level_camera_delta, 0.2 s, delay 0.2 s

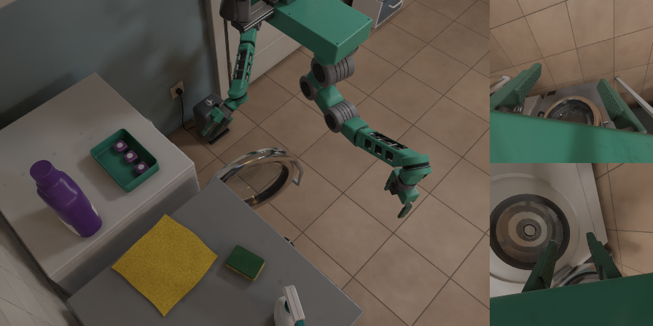R -222 1624 1186, -63 58 -52, 50 81 30, 52. L 500 1389 711, 0 100 0, 24 0 -97, 104. Base. Camera 2053, -2 84 54, 100 3 0

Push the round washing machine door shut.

R490485498499501502460 L465509494495503504460 B500500500
